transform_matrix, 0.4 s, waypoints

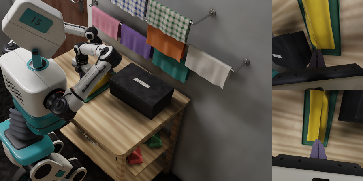R 340 35 75, 0 -3 -100, 12 -99 3, 2. L 551 59 63, 21 -43 -88, -3 89 -45, 3. Base. Camera -470 -1209 1480, 51 51 -70, 75 -65 7
right matrix: 0.993 0.120 0.000 0.340 0.120 -0.992 -0.034 0.035 -0.004 0.034 -0.999 0.075; gripper: 0.002
left matrix: -0.977 -0.029 0.212 0.551 -0.121 0.893 -0.434 0.059 -0.177 -0.450 -0.875 0.063; gripper: 0.003
base: 0.000 0.000 0.000

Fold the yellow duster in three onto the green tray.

right matrix: 0.993 0.119 0.007 0.338 0.119 -0.989 -0.084 0.057 -0.003 0.084 -0.996 0.058; gripper: 0.000
left matrix: -0.983 -0.018 0.181 0.549 -0.119 0.817 -0.565 0.076 -0.138 -0.577 -0.805 0.052; gripper: 0.005
